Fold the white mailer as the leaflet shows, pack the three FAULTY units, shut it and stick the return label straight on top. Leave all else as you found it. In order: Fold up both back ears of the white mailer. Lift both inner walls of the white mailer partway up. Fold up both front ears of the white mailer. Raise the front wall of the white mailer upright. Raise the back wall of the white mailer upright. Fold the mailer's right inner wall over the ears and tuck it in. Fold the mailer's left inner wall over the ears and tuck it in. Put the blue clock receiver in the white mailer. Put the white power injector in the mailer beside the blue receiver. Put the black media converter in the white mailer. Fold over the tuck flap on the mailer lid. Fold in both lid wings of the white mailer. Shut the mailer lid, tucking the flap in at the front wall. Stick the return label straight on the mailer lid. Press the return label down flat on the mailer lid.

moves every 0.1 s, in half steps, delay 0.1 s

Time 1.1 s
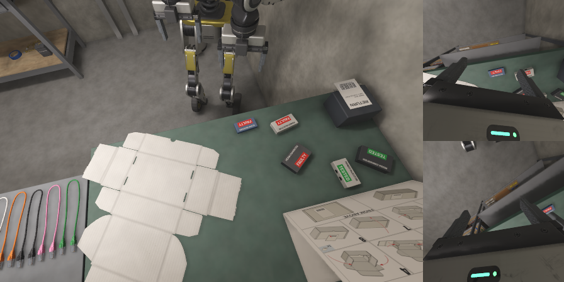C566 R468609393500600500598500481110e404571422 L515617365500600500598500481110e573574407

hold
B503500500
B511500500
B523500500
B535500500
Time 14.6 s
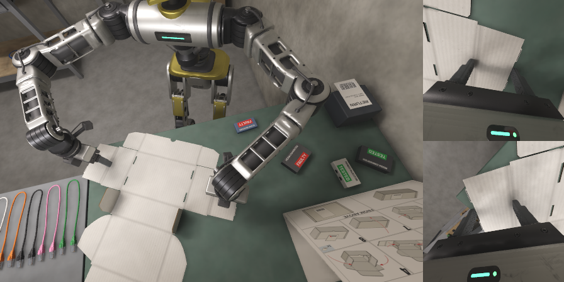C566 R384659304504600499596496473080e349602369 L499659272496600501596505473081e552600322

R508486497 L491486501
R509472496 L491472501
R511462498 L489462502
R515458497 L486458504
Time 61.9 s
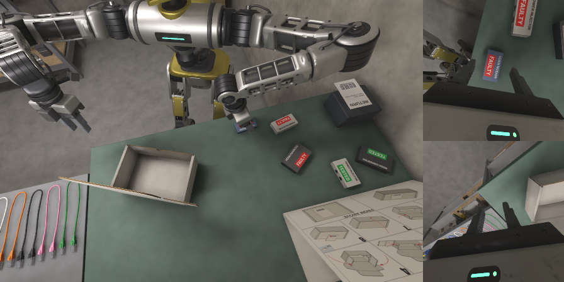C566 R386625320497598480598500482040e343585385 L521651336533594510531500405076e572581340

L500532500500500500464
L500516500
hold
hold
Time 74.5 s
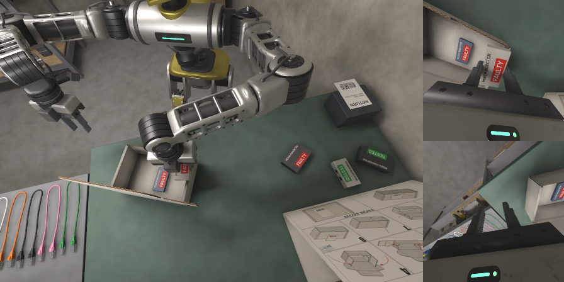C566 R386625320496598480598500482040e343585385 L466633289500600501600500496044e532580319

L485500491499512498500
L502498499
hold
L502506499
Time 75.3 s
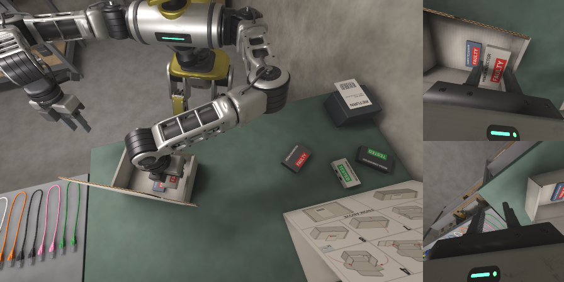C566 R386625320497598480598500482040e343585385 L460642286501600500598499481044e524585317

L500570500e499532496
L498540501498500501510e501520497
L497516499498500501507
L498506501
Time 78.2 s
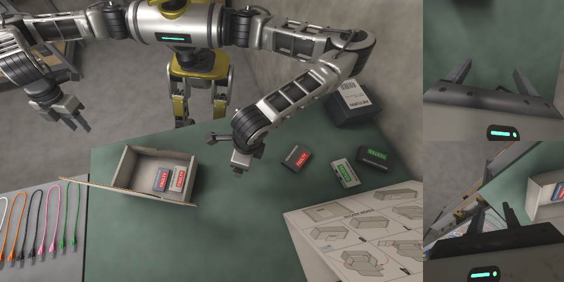C566 R386625320497598480598500482040e343585385 L515637295500600500528500596092e572583339

L580512512502442499500
L581510511502442499500
L580512510500442500500
L580512510499442498500
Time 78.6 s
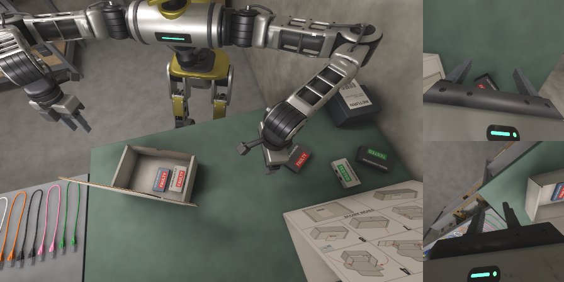C566 R386625320497598480598500482040e343585385 L532640298499600500485499599092e582589350

L580512512500444500500
L580510512502444499500
L579510511502442499500
L573512510499446498500
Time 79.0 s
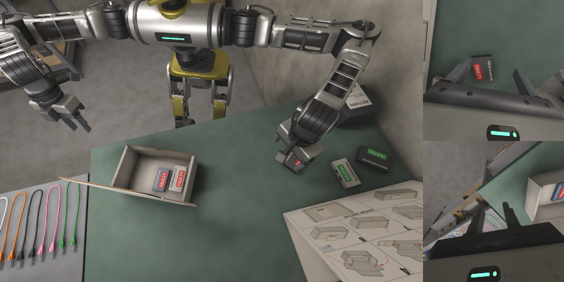C566 R386625320497598480598500482040e343585385 L549642300499600500445499584092e588594361

L548508507500466500500
L518502502
hold
hold
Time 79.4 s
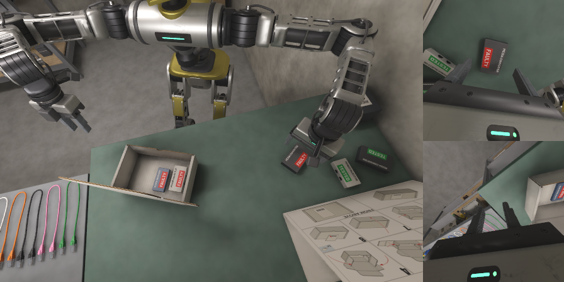C566 R386625320497598480598500482040e343585385 L560644302499600500425499566092e591597366

L501522497
L502546496
L503558498
L503554498499500498488
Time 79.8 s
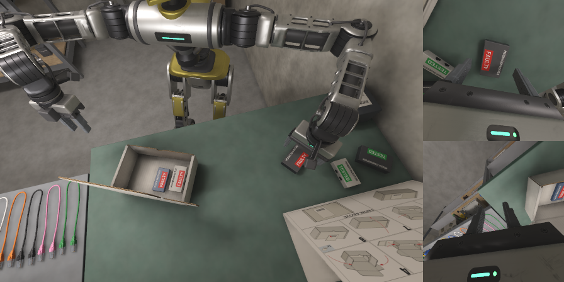C566 R386625320497598480598500482040e343585385 L560648301499600500426499567092e591598366

L502544499
L500532500500500500460
L500516500500500500465
L500506500
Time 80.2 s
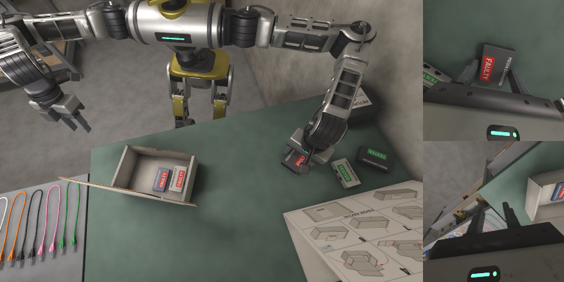C566 R386625320497598480598500482040e343585385 L560658301500600500426500567058e591599366

hold
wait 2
L497500499500502500500
L480464499500512500500
L457424497500524500500
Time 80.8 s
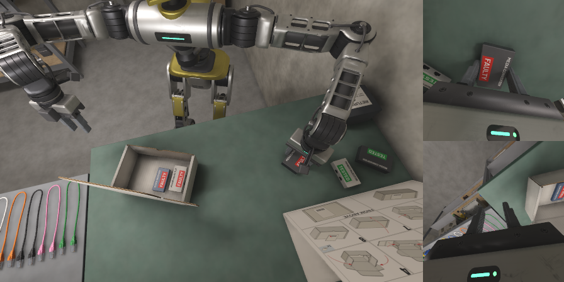C566 R386625320497598480598500482040e343585385 L560658301500600501426500568058e591599366

L430422495500538500500e483472463
L410448494500550500500e478466452
L402466492500556500500e472464446
L400472493500556500500e466462444
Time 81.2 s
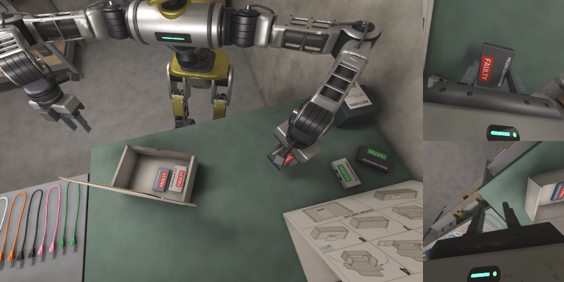C566 R386625320497598480598500482040e343585385 L544644300500600500450500587058e588594359

L402472492500556500500
L402470492501554502500
L402472492501554502500
L400476493498556501500
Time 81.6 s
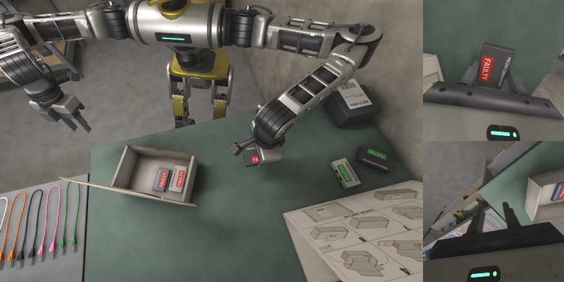C566 R386625320497598480598500482040e343585385 L523638298500600501489499599058e579586346

L400482493498556501500
L402484492500556500500e432472447
L403486494501556502500e431474452
L403486494500556500500e424480454
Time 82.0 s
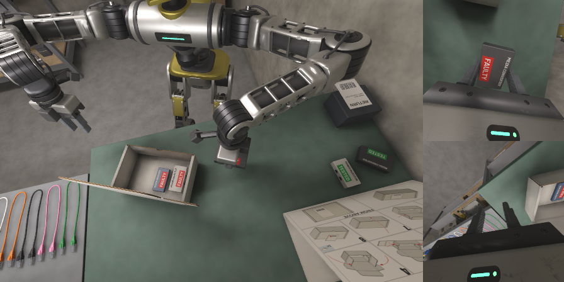C566 R386625320496598480598500482040e343585385 L502634297501600500531499595058e566581334

L402488492500554500500e422486458
L402488492498554501500e420490461
L402490492498556501500e418496465
L400492493500556500500e414498470
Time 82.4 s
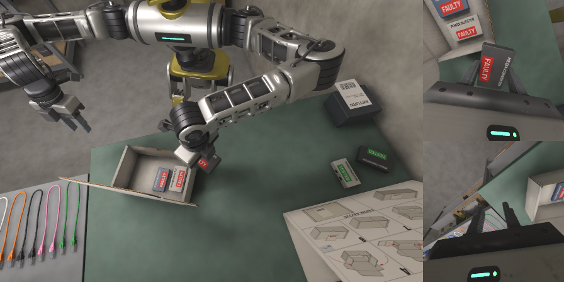C566 R386625320496598480598500482040e343585385 L481632295500600500567500575058e549577325

L400498493500556500500e410500475
L403500494500556500500e409504481
L403502494501556502500e407508486
L402504492499556503500
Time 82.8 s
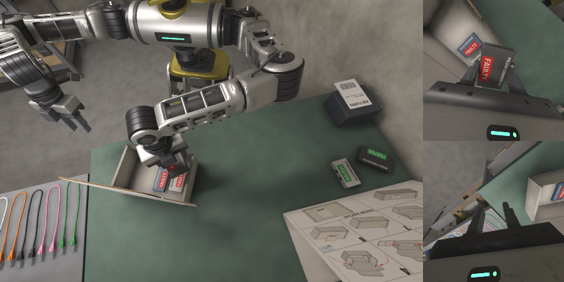C566 R386625320496598480598500482040e343585385 L460632294501600501591499541058e529577319

L402504492498556501500
L402504492498556501500
L402504492498556501500
L410504494498552501500
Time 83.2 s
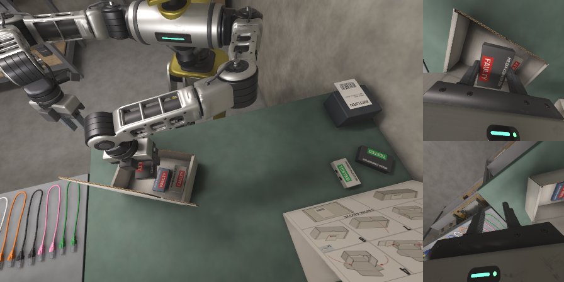C566 R386625320496598480598500482040e343585385 L438633292500600501600500501058e508580319

L443502497500532500500
L480500499
L501498497498502501500
hold
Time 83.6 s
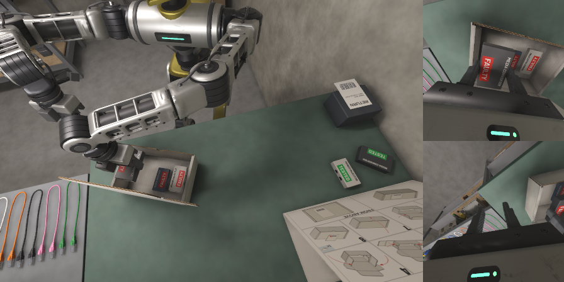C566 R386625320497598480598500482040e343585385 L428633292500600501598500481058e493583322

hold
L500540500
L500582500500498500500
L500602500
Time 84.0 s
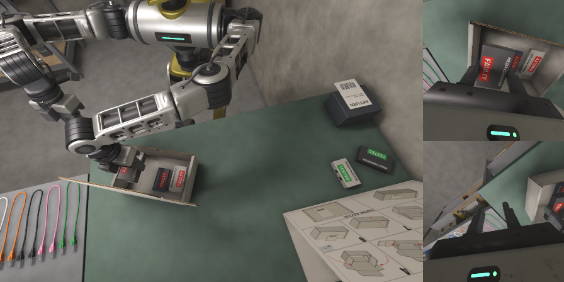C566 R386625320497598480598500482040e343585385 L428639292500600500598500481058e494584321

L500594500
L500570500
L502542499500500500510
L502516499500500500507
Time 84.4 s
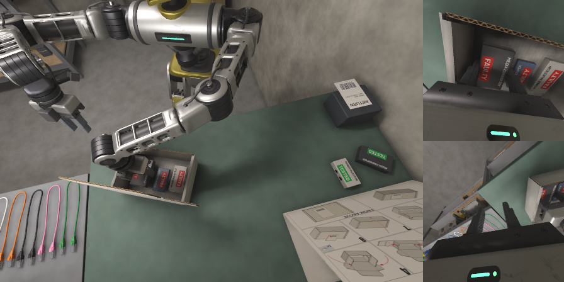C566 R386625320497598480598500482040e343585385 L428656292500600500598500482058e495594320

L503502501
L503500501
L502500499
hold
hold
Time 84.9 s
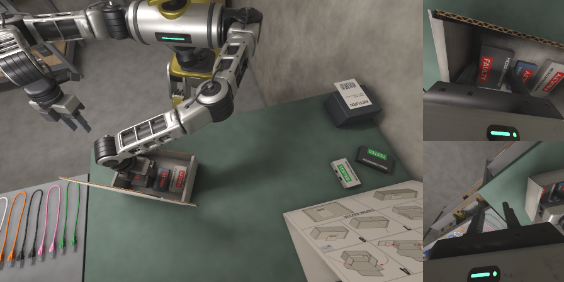C566 R386625320497598480598500482040e343585385 L429658291500600500598500482065e495595320

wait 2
L500466500
R501496497499502498500 L502430499
R507478486501514487500 L509398499
R517460472504528476500 L522388497
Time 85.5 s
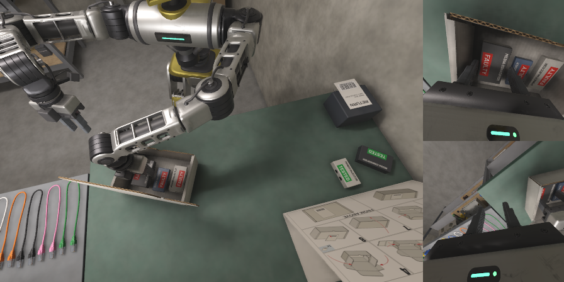C566 R386625319497598480598499481040e343585385 L429650291500600500598500481065e495592320

R522452464506534470500 L554404488
R521450462506536470500 L586434482500498500487e580456491
R521452462506534470500 L609466481505490504500
R523452461506534470500 L617486486508480509481
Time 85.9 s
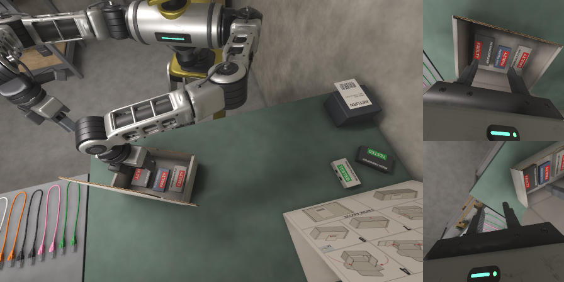C566 R390615313512598482589482459040e345583380 L440631289500600500598500482060e506581319

R523456461506534470500 L608494494514466515500
R521458462509534470500 L597492502516456518500
R519460464512534471500 L585490506519452518500
R521462462514534470500e520486475 L581488507519452521500
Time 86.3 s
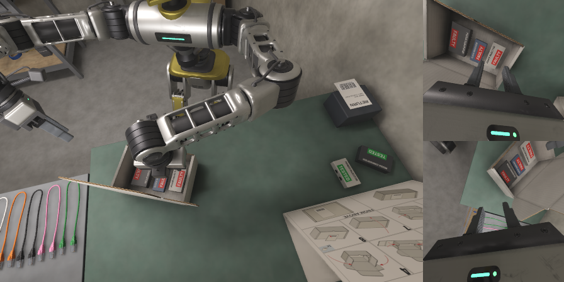C566 R395606305529594483570466437040e349580374 L463628288489599507599511505041e532581319

R521464462514532470500 L579488504519452521500
R519466464516532470500 L579486504519452521500
R519470464518530469500 L577486505520452520500
R521472462518530469500 L578486502520454520500
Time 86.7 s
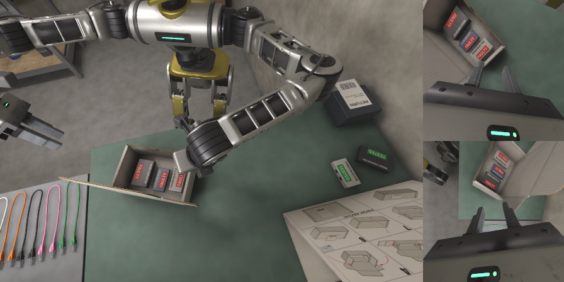C566 R399598297546587484544462419040e354578369 L480625289470594513588523542041e554585325

R521474462519530471500 L572484496519454521500
R521476462522528471500 L560484490520454520500e553508542
R521480462524526470500 L534482468525456520500
R518482462524526470500 L510480446529456519500
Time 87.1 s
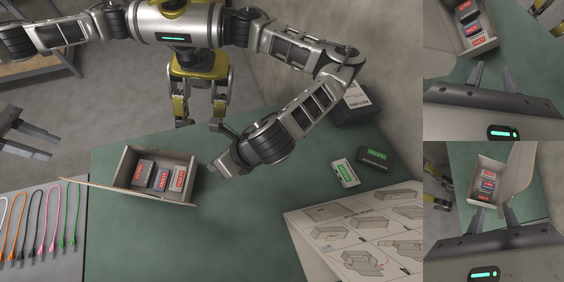C566 R403592289561578485517469407040e359578362 L495622288451586512564526572041e569589335

R518484462525526472500 L481478427534460519500
R519484464526526471500 L462476413534462519500
R518484462526524471500 L453476406534462519500
R515486464525522472500 L455478410534464519500
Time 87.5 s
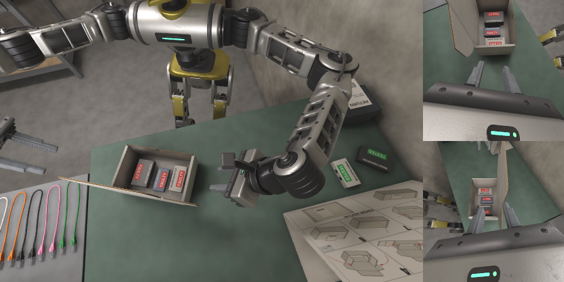C566 R408588281574566486493486401040e366579355 L493617274435575514536513593041e561590329

R512490478515514483500 L473486444522478512500
R505496492506506494500 L490494480
hold
hold
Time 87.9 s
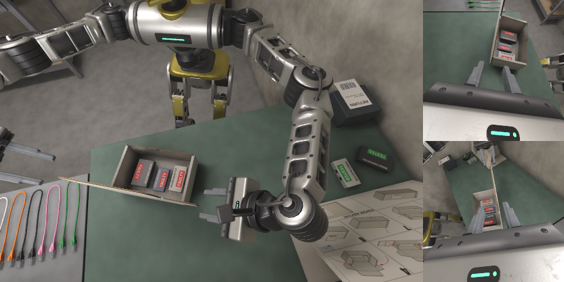C566 R410586276580557485482500402040e371580351 L487614261427567514519500598041e548590321

R522518490502500499500 L477522501502500499500
R544534483504500499493 L453542505504500499492
R556542480506500498500 L441554508506500498500
R550538482504500499500 L447548506504500499500
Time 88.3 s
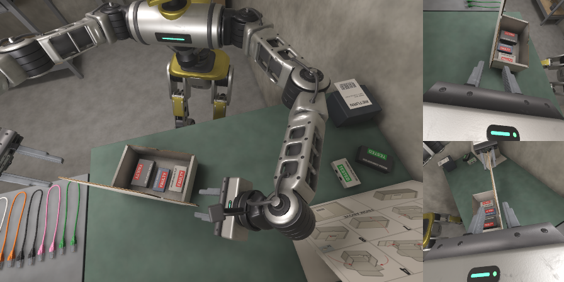C566 R414590274581557486482502402033e373582350 L482618262427567515519498598034e547592321

R531524489 L467530505
R511508495 L488510500502500499500
hold
R500500500502500499493 L500498500500500500493
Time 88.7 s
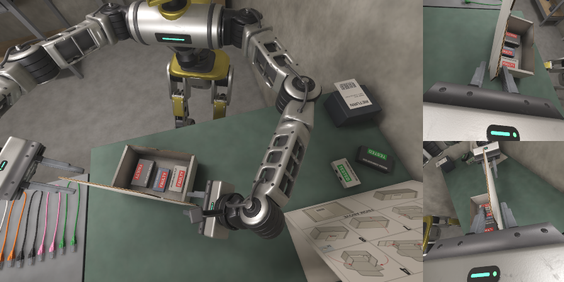C566 R422595272581557487482504402033e375584348 L475625263427567517519496598033e544595319

hold
R500500500500500500500
hold
hold
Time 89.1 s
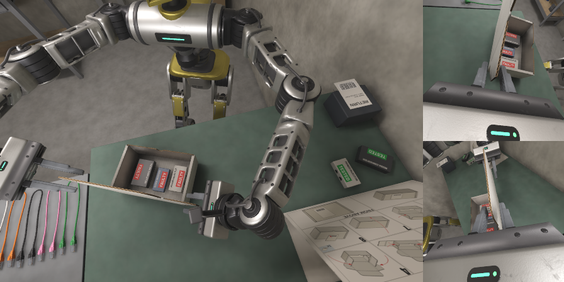C566 R422595272581557487482504402026e376584348 L475625263427567517519496598026e544595319

hold
R500500500500500500474 L500500500500500500474
hold
hold
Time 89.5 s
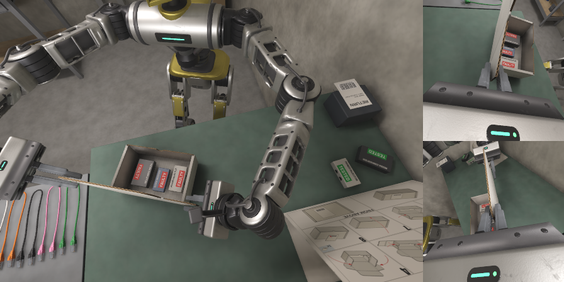C566 R421595272581557487482504402002e375584348 L475625263427567517519496598003e544595319

hold
R499500503492500503500e482494512
R502500506479500504500
R502502511468500506500
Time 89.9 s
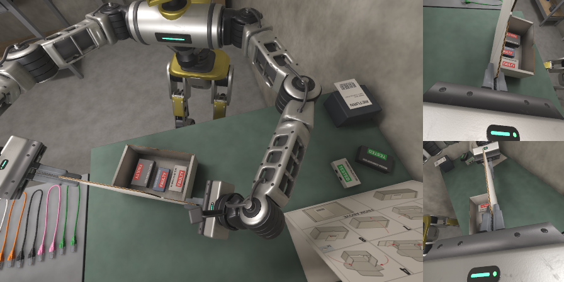C566 R422595272580557485481500402002e374584349 L475625263427567517519496598003e544595319

R500502512464500507500
R502502511464500507500
R502504511464500507500
R502504511462500508500
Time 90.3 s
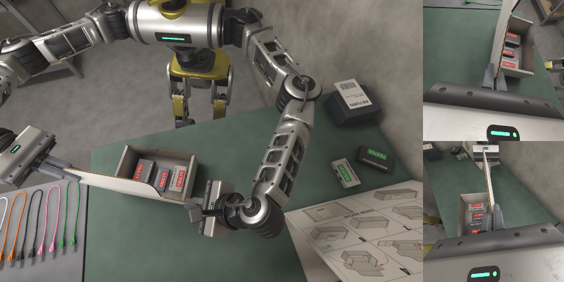C566 R422595274578555470482474405002e362586356 L475625263427567516519497598003e544595319

R501504509462498508500
R501506509464498507500
R501506509464500507500
R501508509461500506500
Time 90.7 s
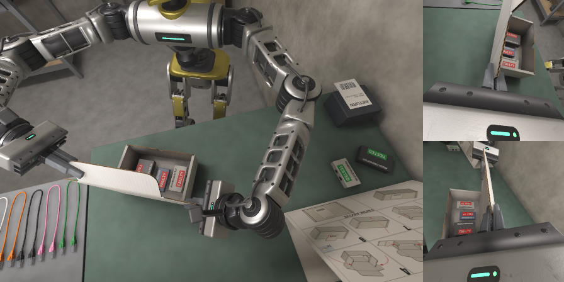C566 R422596276575549456484449416002e355589363 L475625262427567516519497598003e544595319

R500508507461500506500
R500508507464500507500
R500510507466500506500
R500510507464500507500e481518526
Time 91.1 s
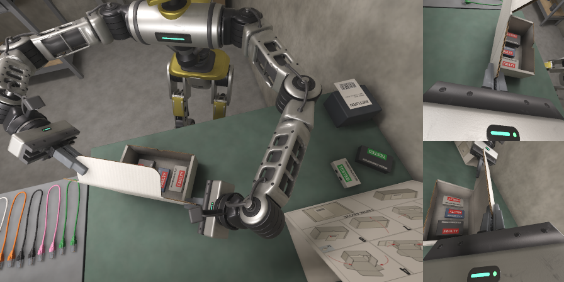C566 R423597278573539443487427433002e349593370 L475625262427567516519496598003e544595319

R501510504464498507500e483518525
R501510504464498507500
R501510504464500507500
R501510504468500506500
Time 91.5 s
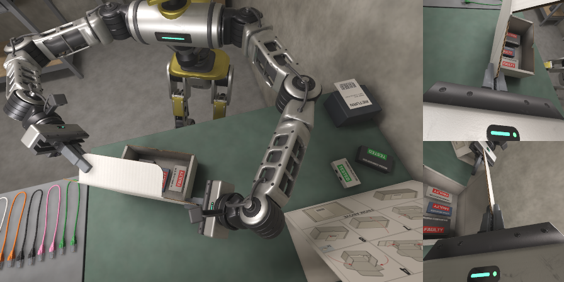C566 R423599279571526435492411455002e346597375 L475625263427567516519496598003e544594319

R499508503476500504500
R500502500494500502500
R499496498517500496500
R499494498523500495524
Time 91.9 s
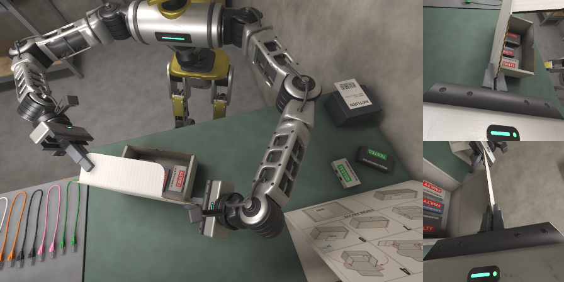C566 R423600280571521432493407464002e345601377 L475625263427567516519496598003e544594319

R500496500512500497500
hold
R500500500500500500500
R488492508509500499500
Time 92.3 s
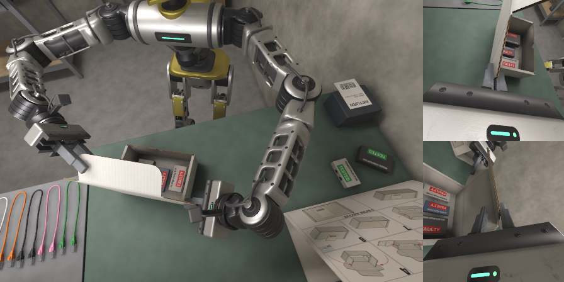C566 R423600280571525434492410456027e345598376 L475625263427567516519496598003e544594319

R466478522521500496500
R449466531532500494506
R444470532536500496500
R445480522537502498506
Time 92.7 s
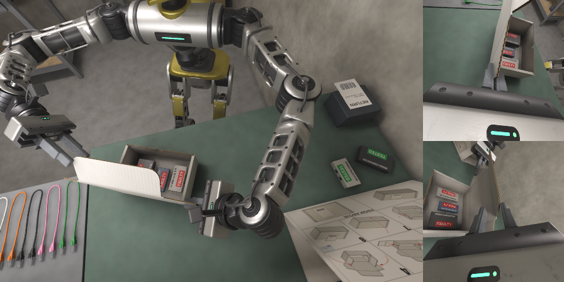C566 R415595284572534439489420442033e344596379 L475625263427567516519496598003e544595319

R447496511536504500500
R450508499535504503500
R452518493536504508500
R453520490536506508500e515476479
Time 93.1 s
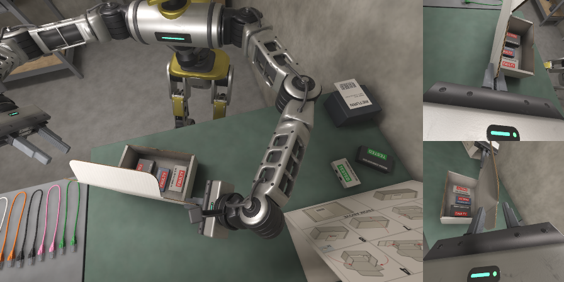C566 R404594286570550449488438423039e344592379 L475625263427567517519496598003e544594319

R457522490534506509500e519472474
R464522488534506509500
R474522486534506509500
R483520485536506508500
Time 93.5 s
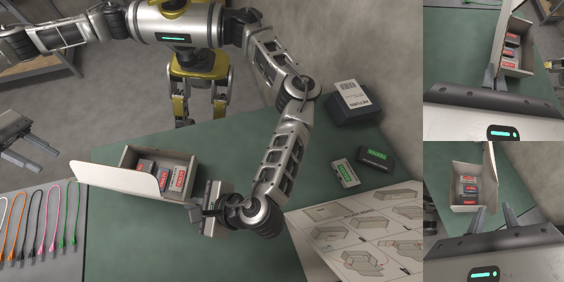C566 R395599284565566461488459410039e348587373 L475625263427567517519496598003e544595319

R487520484536506508500
R492520484534506509500
R495520484534506509500
R496520483534508509500
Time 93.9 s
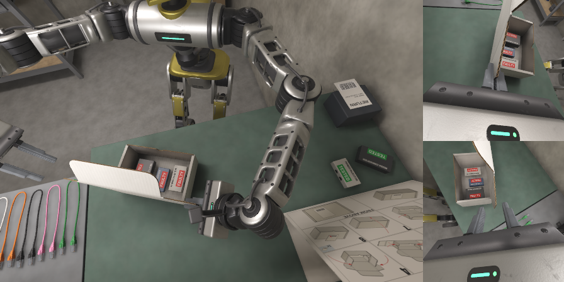C566 R393603280559577478485483403039e357583363 L475625263427567517519496598003e544595319

R495520482534506509500
R507528486526504507500
R526546492514502503500
R534560494504502502494
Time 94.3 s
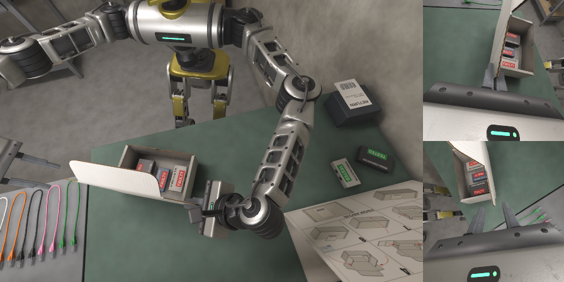C566 R394609277555583493482504402039e371581351 L475625263427567517519496598003e544594319

R537564495
R531550496
R515524497
R504504499
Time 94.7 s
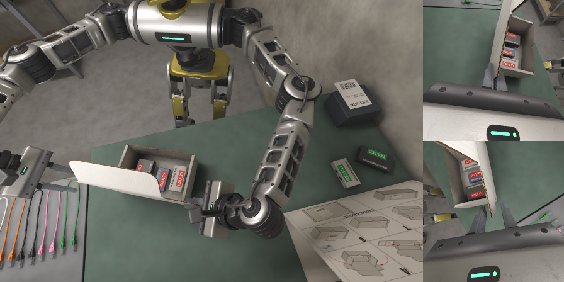C566 R401620276554584494482504402033e369586351 L475625263427567517519496598003e544595319

hold
R500500500499500498493
hold
R500500500500500500500
hold
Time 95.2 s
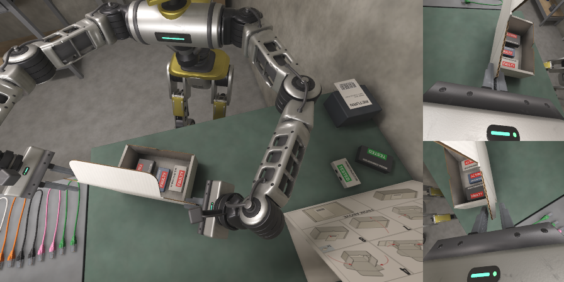C566 R401621276554584493482504402026e368587351 L475625263427567517519496598003e544595319

R500498500500500500474
hold
hold
hold
